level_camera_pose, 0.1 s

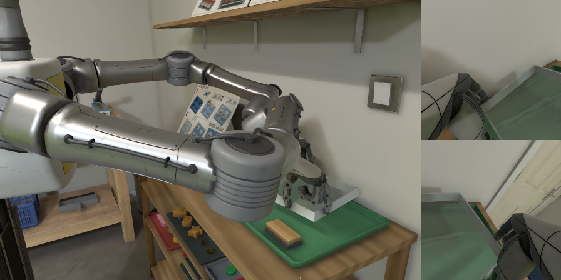R 226 407 687, 4 100 2, 89 -3 -45, 49, tips 11 7 134, 15 97 136, 7 47 76, -11 43 68. L 261 405 880, 11 97 -22, -93 2 -36, 48, tips 11 -7 134, 16 -96 135, 7 -48 72, -11 -45 64. Base. Camera 480, -1 31 95, 100 4 0
R557602422504600502589497455049t500500500i500500500m500500500r500500500 L565601470511597478407502464048t500500500i500500500m500500500r500500500 B500500500

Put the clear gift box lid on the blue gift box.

R555601428504600503595497468035t500510500i502487501m500500498r500500498 L557601476514597479413502452033t500497500i501506500m500500499
